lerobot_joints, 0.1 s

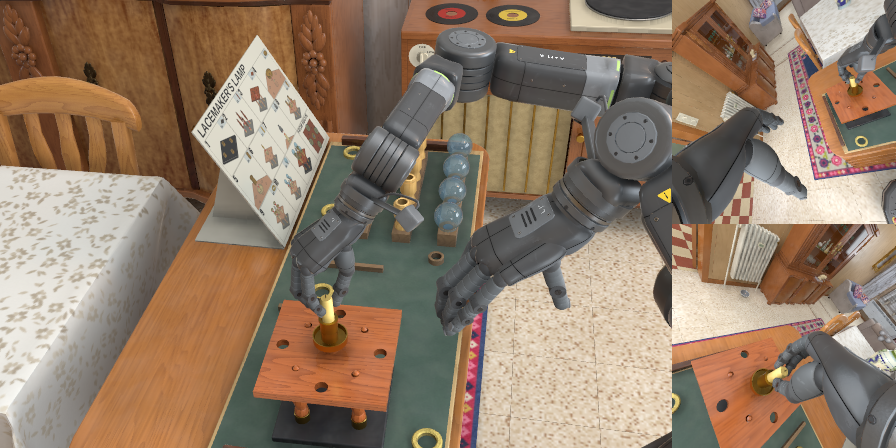R joints 98 20 -93 84 70 -61 49, 569 13 232, 2 4 -100, 92 39 3, 9, tips 15 33 124, 24 58 125, 6 56 125, -10 43 56, -22 42 51. L joints 115 59 -68 117 90 -104 57, 380 246 432, 0 0 -100, -100 0 0, 96, tips 15 12 123, 21 -106 124, 4 -106 125, -13 -107 122, -28 -104 102. Torso joints 368. Base. Camera 545 818 994, 0 -79 -61, -100 4 -6
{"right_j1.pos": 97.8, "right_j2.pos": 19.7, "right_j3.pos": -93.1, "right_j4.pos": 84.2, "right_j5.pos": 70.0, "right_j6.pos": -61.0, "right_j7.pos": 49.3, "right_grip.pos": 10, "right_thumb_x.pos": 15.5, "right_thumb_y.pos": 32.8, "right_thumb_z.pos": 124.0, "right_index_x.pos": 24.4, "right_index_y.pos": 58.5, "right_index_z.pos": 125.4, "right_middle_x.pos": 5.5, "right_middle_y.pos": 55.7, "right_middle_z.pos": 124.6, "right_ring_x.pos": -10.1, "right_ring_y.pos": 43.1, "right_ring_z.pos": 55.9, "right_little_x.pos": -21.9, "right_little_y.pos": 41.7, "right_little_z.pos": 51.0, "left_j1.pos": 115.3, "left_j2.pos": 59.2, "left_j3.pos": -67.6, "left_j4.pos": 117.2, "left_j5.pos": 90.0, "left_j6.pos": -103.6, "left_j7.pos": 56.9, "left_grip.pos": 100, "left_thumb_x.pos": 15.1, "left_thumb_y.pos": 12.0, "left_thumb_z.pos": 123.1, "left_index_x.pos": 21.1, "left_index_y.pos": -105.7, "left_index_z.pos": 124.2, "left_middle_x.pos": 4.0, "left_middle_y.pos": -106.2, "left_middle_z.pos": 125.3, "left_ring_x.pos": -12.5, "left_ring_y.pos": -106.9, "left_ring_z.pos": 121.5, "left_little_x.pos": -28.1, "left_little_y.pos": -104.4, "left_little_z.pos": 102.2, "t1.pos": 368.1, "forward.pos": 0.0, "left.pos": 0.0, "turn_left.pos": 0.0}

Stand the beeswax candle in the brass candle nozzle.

{"right_j1.pos": 97.6, "right_j2.pos": 19.6, "right_j3.pos": -93.2, "right_j4.pos": 84.1, "right_j5.pos": 69.9, "right_j6.pos": -60.9, "right_j7.pos": 49.2, "right_grip.pos": 0, "right_thumb_x.pos": 16.0, "right_thumb_y.pos": 35.8, "right_thumb_z.pos": 123.5, "right_index_x.pos": 23.9, "right_index_y.pos": 56.4, "right_index_z.pos": 125.4, "right_middle_x.pos": 5.5, "right_middle_y.pos": 55.1, "right_middle_z.pos": 125.1, "right_ring_x.pos": -10.2, "right_ring_y.pos": 43.4, "right_ring_z.pos": 55.6, "right_little_x.pos": -21.3, "right_little_y.pos": 40.9, "right_little_z.pos": 51.3, "left_j1.pos": 115.3, "left_j2.pos": 59.1, "left_j3.pos": -67.6, "left_j4.pos": 117.1, "left_j5.pos": 89.9, "left_j6.pos": -103.5, "left_j7.pos": 56.8, "left_grip.pos": 100, "left_thumb_x.pos": 15.1, "left_thumb_y.pos": 12.0, "left_thumb_z.pos": 123.1, "left_index_x.pos": 21.1, "left_index_y.pos": -105.7, "left_index_z.pos": 124.2, "left_middle_x.pos": 4.0, "left_middle_y.pos": -106.2, "left_middle_z.pos": 125.3, "left_ring_x.pos": -12.5, "left_ring_y.pos": -106.9, "left_ring_z.pos": 121.5, "left_little_x.pos": -28.1, "left_little_y.pos": -104.4, "left_little_z.pos": 102.2, "t1.pos": 368.0, "forward.pos": 0.0, "left.pos": -0.1, "turn_left.pos": 0.0}
